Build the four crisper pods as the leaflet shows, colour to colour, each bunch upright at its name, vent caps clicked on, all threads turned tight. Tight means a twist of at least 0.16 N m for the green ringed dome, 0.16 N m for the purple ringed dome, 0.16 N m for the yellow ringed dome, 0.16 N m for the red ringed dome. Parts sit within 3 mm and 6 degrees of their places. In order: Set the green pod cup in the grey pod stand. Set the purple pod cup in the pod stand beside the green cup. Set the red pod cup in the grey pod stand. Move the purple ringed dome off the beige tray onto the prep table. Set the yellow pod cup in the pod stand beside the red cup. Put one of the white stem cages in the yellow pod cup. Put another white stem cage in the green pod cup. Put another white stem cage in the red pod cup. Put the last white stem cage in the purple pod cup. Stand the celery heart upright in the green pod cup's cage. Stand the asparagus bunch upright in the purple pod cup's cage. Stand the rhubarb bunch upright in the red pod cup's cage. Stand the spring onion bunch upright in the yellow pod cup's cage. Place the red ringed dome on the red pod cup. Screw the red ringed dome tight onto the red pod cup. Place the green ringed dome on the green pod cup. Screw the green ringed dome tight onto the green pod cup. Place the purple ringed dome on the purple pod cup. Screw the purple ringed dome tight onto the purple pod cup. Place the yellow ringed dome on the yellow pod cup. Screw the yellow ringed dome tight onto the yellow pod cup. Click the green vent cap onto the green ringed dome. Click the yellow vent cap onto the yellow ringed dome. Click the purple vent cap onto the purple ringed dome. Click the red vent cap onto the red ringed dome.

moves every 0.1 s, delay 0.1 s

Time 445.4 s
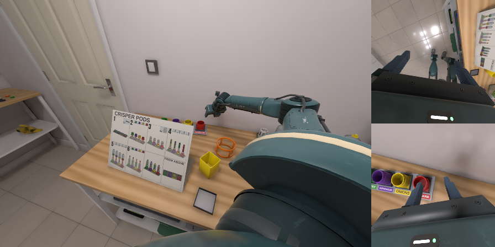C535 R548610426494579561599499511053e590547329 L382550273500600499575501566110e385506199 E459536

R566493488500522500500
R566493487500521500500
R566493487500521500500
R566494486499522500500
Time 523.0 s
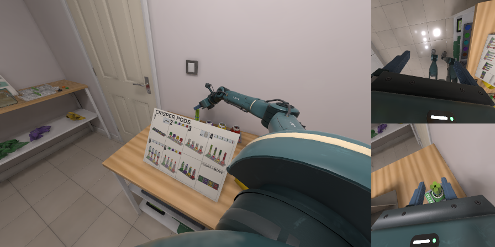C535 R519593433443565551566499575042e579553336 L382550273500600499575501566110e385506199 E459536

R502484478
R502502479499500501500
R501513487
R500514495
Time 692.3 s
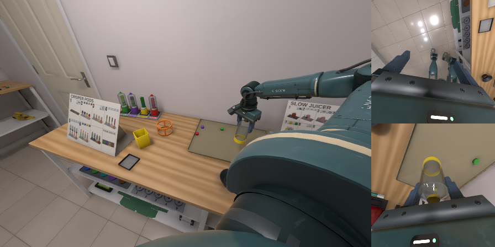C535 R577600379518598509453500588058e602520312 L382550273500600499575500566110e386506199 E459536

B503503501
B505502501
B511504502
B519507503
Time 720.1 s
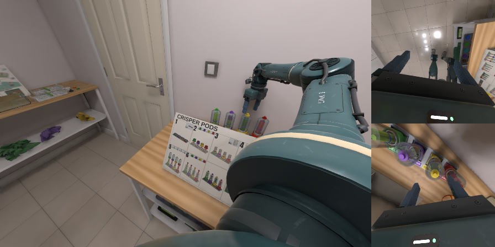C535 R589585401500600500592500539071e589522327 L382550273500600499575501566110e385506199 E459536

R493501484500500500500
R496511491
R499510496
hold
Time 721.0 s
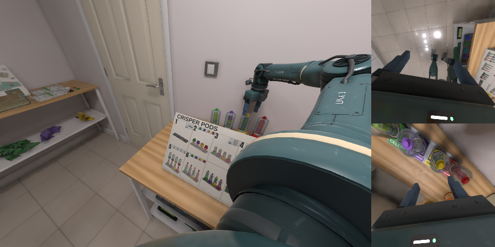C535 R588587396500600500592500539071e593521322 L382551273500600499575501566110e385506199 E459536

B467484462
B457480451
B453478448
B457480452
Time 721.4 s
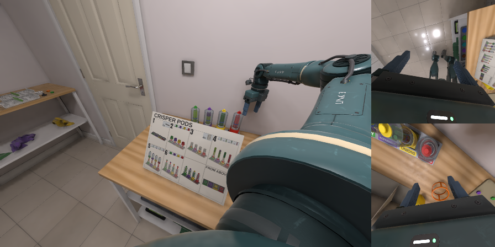C535 R587588396500600500592500539071e592521322 L382550273500600499575501566110e384506199 E459536

R498499500 B467485462
B482492478
B493496490
B492493488
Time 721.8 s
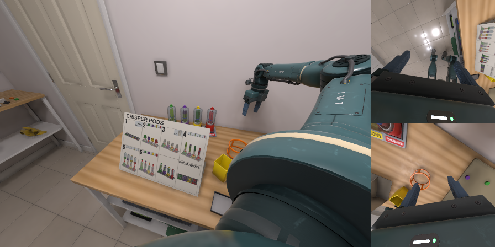C535 R587587397500600500592500539071e592521323 L382550273500600499575501566110e385506199 E459536

B482485476
B471477463
B465472455
B464472453
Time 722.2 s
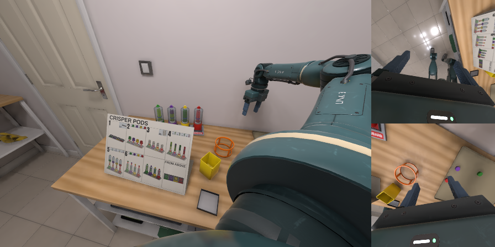C535 R587588396500600500592500539071e592521322 L382550273500600499575501566110e384506199 E459536

B467474456
B473479464
B482486477
B492494490
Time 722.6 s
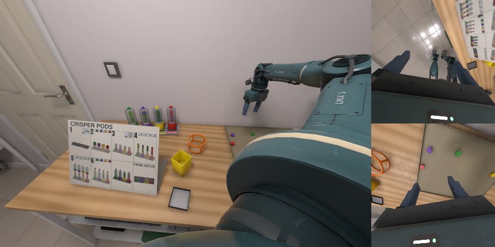C535 R587588396499600500592501539071e592521322 L382550273499600499575501566110e384506199 E459536

B496495493
B493490486
B485481475
B478475466
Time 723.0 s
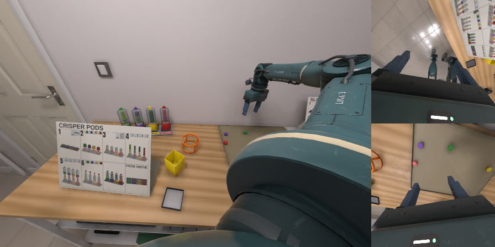C535 R588587396500600500592500539071e590521323 L382550273500600499575500566110e383506197 E459536

B475471461
B474469460
B475471462
B478475466
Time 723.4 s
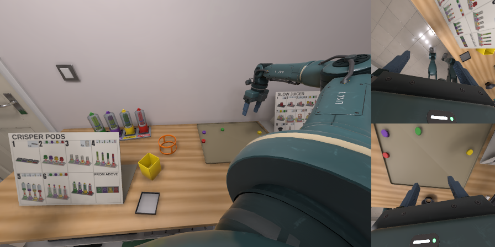C535 R587588396500600500592500539071e589521323 L382550273500600499575501566110e383506197 E459536

B484481474
B491488484
hold
hold
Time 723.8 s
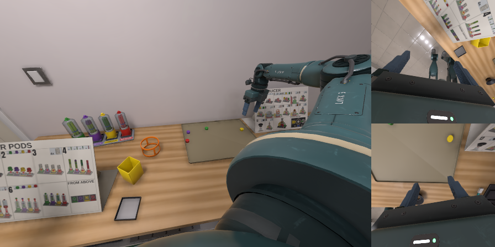C535 R587588396499600500592501539071e592521322 L382550273500600499575501566110e384506199 E459536

hold
hold
hold
hold
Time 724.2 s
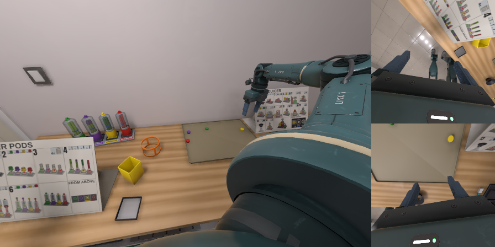C535 R587587396500600500592500539071e593521322 L382550273500600499575501566110e385506199 E459536

hold
hold
R501501500
R502503501501501500500
R504507502501503500500e503507499
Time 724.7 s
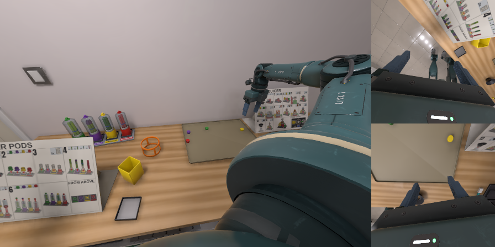C535 R588588397500600500592500538071e593521322 L382550273500600499575501566110e385506199 E459536

R507511502502505500500e506511498
R508516503503507500500e507514498
R508521505504508501500e507517498
R505526507504508501500e506522499
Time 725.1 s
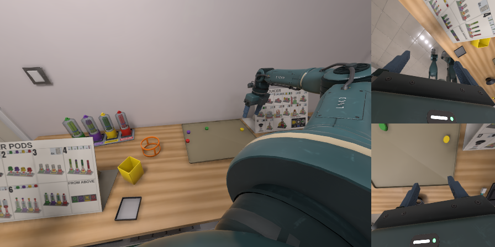C535 R591595398499600504596499529071e595527322 L382550273500600499575501566110e385506199 E459536

R501528509505508501500e505525501
R495531511505508501500e502527503
R487531515506508501500e498527506
R479530518507506501500e494527509
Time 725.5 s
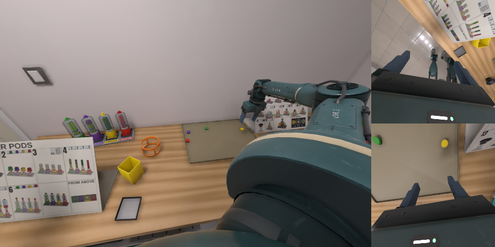C535 R589608403499599512598499517071e596538323 L382550273500600499575501566110e384506199 E459536

R472527521507505501500e492528509
R465522524508504501500e488525512
R458516527509502501500e483520514
R452509529511501502500e481517516
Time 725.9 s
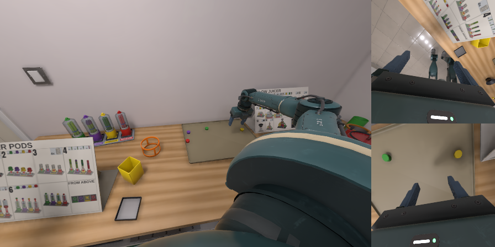C535 R575617413498597523599499512071e591549328 L382550273500600499575501566110e384506199 E459536

R451502529511500502500e480512515
R453496527510499502500e479510514
R455490526510499501500e480505512
R459488522510499501500e482502512
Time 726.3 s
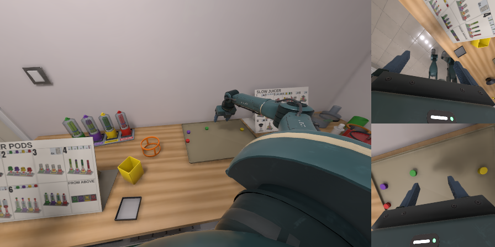C535 R554616425496593537599500512071e582554334 L382550273500600499575501566110e385506199 E459536

R464487518509498501500e486501508
R472489514507499501500e488500507
R481492510504499501500
R490495505502499501500
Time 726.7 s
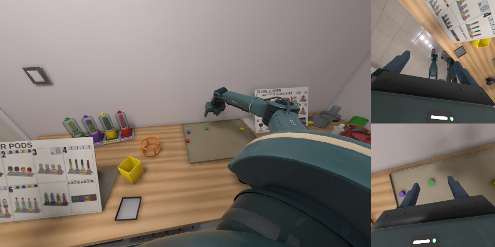C535 R541611431494588547599500514071e576554338 L382550273500600499575501566110e385506199 E459536

R497498501
R500499500
hold
hold
R500496500500502500500
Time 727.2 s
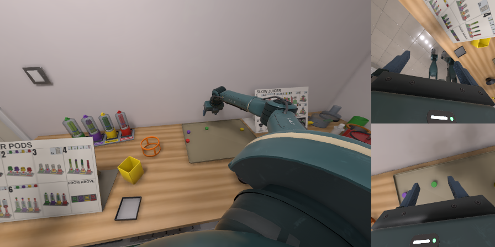C535 R541611432493588547599500514071e576554338 L382550273500600499575501566110e385506199 E459536

R500494500500504500473
R500506500501510500500
R501524500501516500500
R500542500500516500500
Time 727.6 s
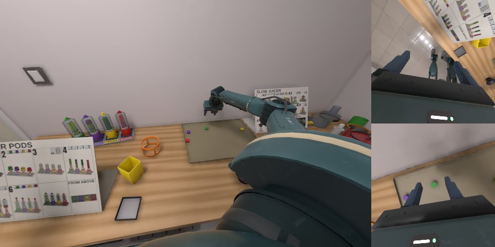C535 R541614432500588548600500500048e574555339 L382550273500600499575501566110e385506199 E459536

R501550500500512500500
R500544500500506500500
R500530500500503500500
R500517500
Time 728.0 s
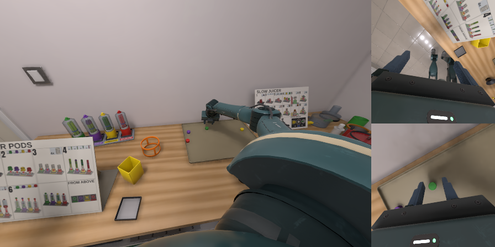C535 R541633432506588547599500487044e567562340 L382550273500600499575501566110e385506199 E459536

R500508500
R500502500
hold
hold
hold
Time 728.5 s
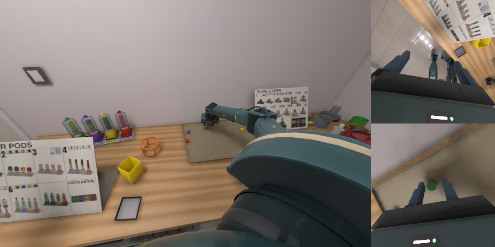C535 R541634432506588548599500487044e566563340 L382550273500600499575501566110e385506199 E459536

hold
R497505499
R493510498
R494514499500499500500
R498515500500499500486
R501510500500500500500
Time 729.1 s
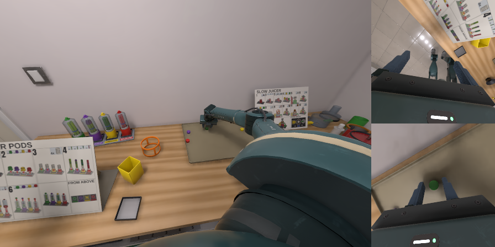C535 R539638431506588548599500488044e564566340 L382550273500600499575501566110e385506199 E459536

hold
R501501500
R501501500500500500484
hold
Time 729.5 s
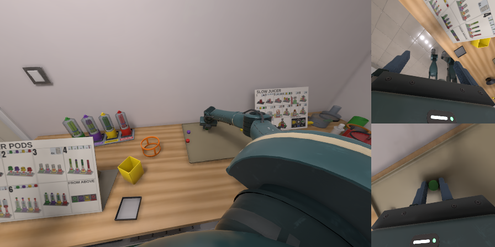C535 R539640431505588548599501488025e564566340 L382550273500600499575501566110e385506199 E459536

R501501500
hold
R500499500
R500491500
R500478500
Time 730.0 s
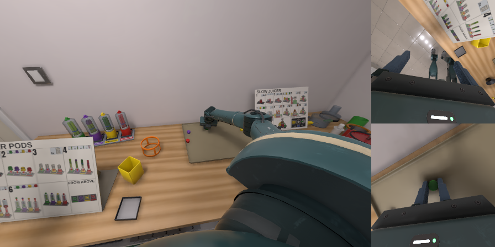C535 R539640431506588548599500488024e564565340 L382550273500600499575501566110e385506199 E459536

R500460498
R500446495
R500439492
R500438490
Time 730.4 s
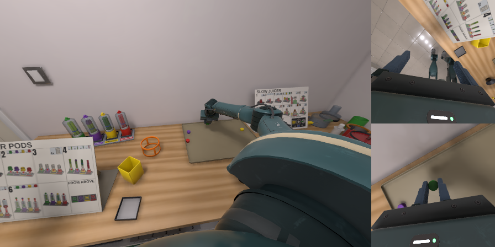C535 R539621430505588548599500488024e573557338 L382550273500600499575501566110e385506199 E459536

R500438489
R500439488
R500446487
R500456488
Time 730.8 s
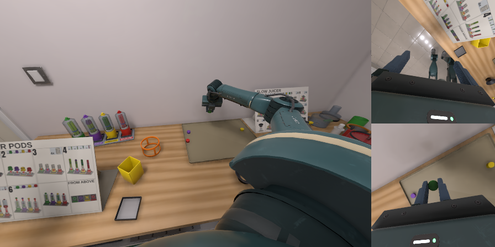C535 R539594424505588548599501488024e580549336 L382550273500600499575501566110e385506199 E459536

R500476492
R500494496
R500501498
hold
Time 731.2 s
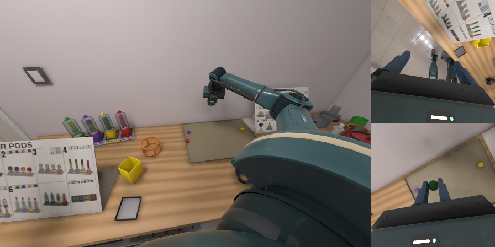C535 R539586421505588548599500488024e581547335 L382550273500600499575501566110e385506199 E459536

hold
hold
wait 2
R499500501
hold
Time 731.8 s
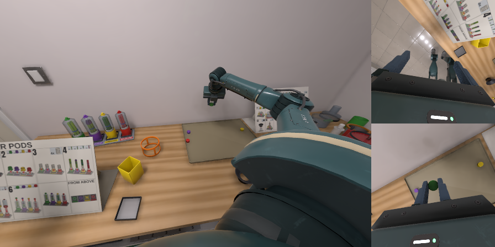C535 R539586421505588548599500488024e581547335 L382550273500600499575501566110e385506199 E459536

hold
hold
B502502502
B506508506
R499500500500500499500 B511515512
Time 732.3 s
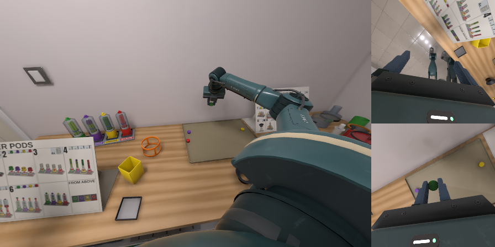C535 R539586421505588548599501488024e580547335 L382550273500600499575501566110e384506199 E459536

B516523518
B520528522
B523532525
B523532525
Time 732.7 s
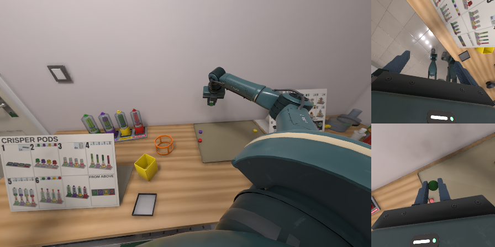C535 R539586421506588548599500488024e581548336 L382550273500600499575501566110e385506199 E459536

B521530524
B518526521
B515520516
B509512510
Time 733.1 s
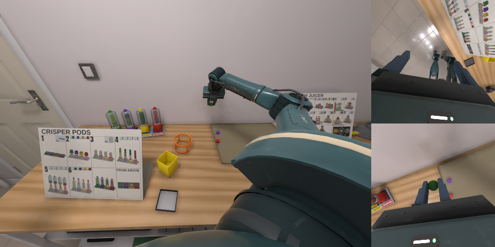C535 R539586421506588548599499488024e581548336 L382550273500600499575500566110e385506199 E459536

B504505505
R502501500500500501500 B505505505
B511512511
B519520518
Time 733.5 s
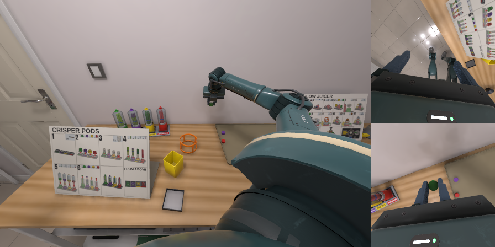C535 R539586421505588548599501488024e582547335 L382550273499600499575501566110e385506200 E459536

B525527524
B529531527
B529532528
B526529526
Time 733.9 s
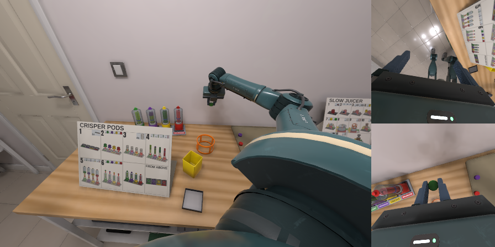C535 R539586421506588548599500488024e581548335 L382550273500600499575501566110e385506199 E459536

B522524522
B516517516
B509509508
B505505505
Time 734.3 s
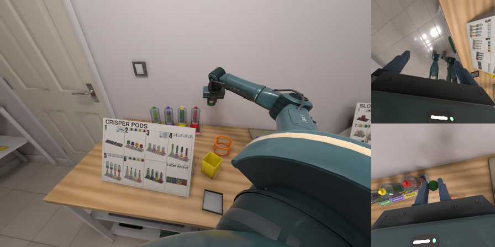C535 R539586421506588548599500488024e581548336 L382550273500600499575500566110e385506199 E459536

B510508509
B521517518
B531525526
B535530530
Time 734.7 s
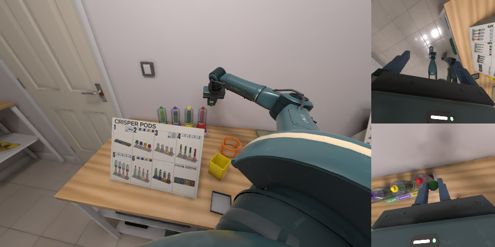C535 R539586421505588548599501488024e581548335 L382550273500600499575501566110e384506199 E459536

B535530531
B532526527
B525520521
B514512512
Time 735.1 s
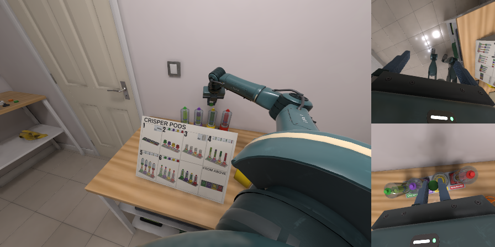C535 R539586421506588548599500488024e581548335 L382550273500600499575500566110e385506199 E459536

hold
hold
hold
hold
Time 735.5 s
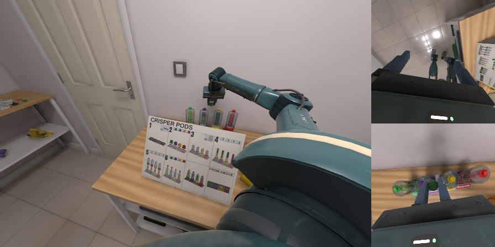C535 R539586421505588548599500488024e580548336 L382550273500600499575501566110e384506199 E459536

hold
hold
hold
hold
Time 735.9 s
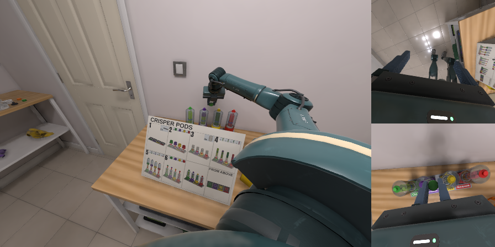C535 R539586421506588548599500488024e581548336 L382550273500600499575501566110e385506199 E459536

hold
R499491500500499500500
R495482500500497500500
R481474500500489500500
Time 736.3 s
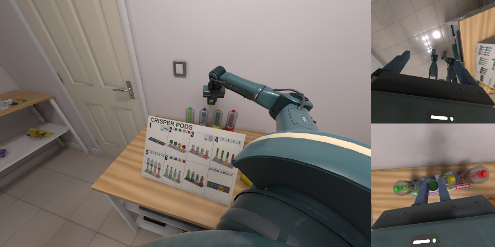C535 R538582421505588548600500490024e580547336 L382550273500600499575501566110e385506199 E459536

R465472500500480500500
R451480500500472500500
R443494500500468500500
R448511500500471500500
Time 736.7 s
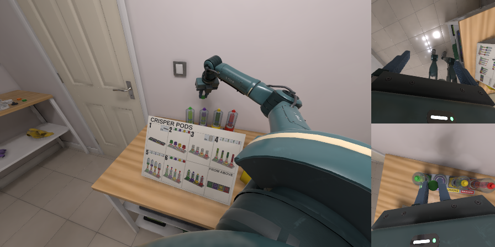C535 R519574421487588546596500528024e572547340 L382550273500600499575501566110e385506199 E459536

R459521499500477500500
R478521499500486500500
R492516499
R499510500
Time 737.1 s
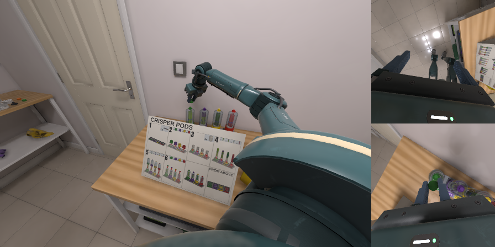C535 R507582421477588542587500549024e568550342 L382550273500600499575501566110e385506199 E459536

R501507500500500500500
hold
hold
hold
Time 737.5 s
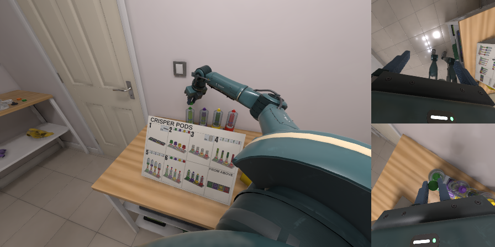C535 R508584421477588542587500549024e568550342 L382550273500600499575501566110e385506199 E459536

hold
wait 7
R499500507
R498501515
R497508515
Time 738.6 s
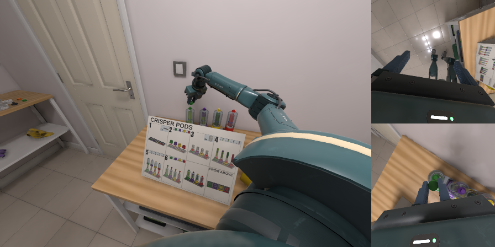C535 R507584425476588542587500549024e565550343 L382550273500600499575501566110e385506199 E459536

R498515511
R500519506
R500518502
R500514500
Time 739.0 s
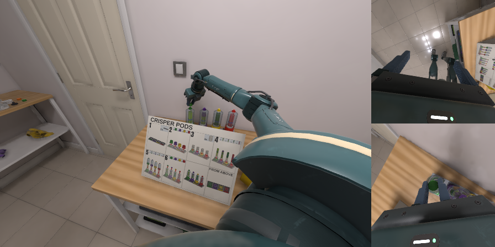C535 R507592427477588542587500549024e563553343 L382550273500600499575501566110e385506199 E459536

R500510500
R500505500
hold
hold
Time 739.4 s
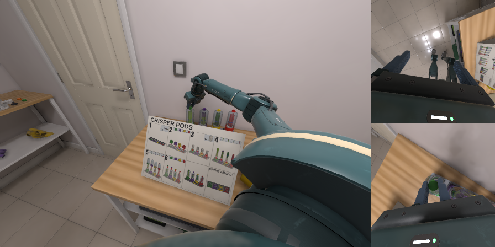C535 R507594427477588542587500549024e563554343 L382550273500600499575501566110e385506199 E459536

hold
R500501500
R500504500
R500506500
R500508500
R500511500
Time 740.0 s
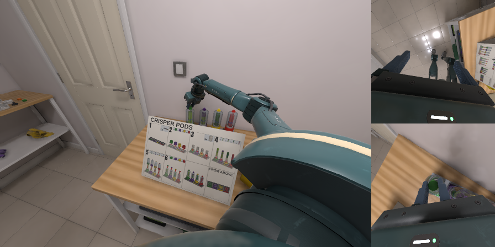C535 R506594428476587543587500549024e563554343 L382550273500600499575501566110e385506200 E459536

R500513500
R501516500
R501518500
R501520500
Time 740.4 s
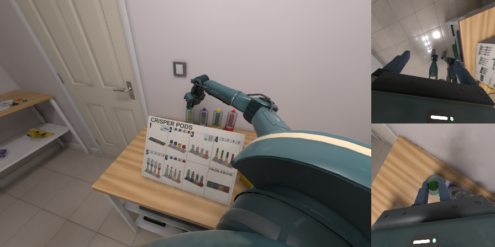C535 R506594428475586544587500549024e564554344 L382550273500600499575500566110e385506200 E459536

R501522500
R501523499
R501525499
R500503503499500500500
